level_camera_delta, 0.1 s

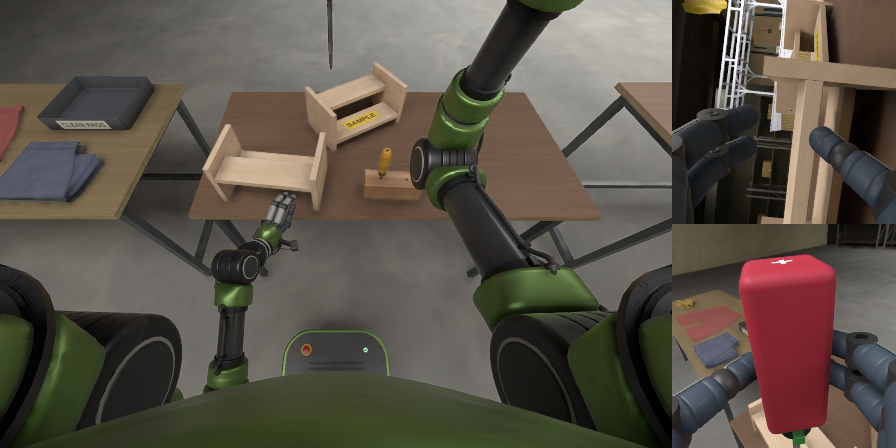R -7 53 394, -77 15 62, 63 -2 78, 35, tips 0 -22 142, 12 29 147, -12 29 148. L -128 566 389, 38 -3 92, 1 100 3, 34, tips 0 26 146, 12 -25 147, -12 -25 147. Base. Head 0 60. Camera 700, 0 87 50, 100 0 0

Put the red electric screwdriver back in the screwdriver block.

R531549517499516501485t500533482i500469490m500468488 L500500500500500500501t500500500i500500500m500500500 E499500
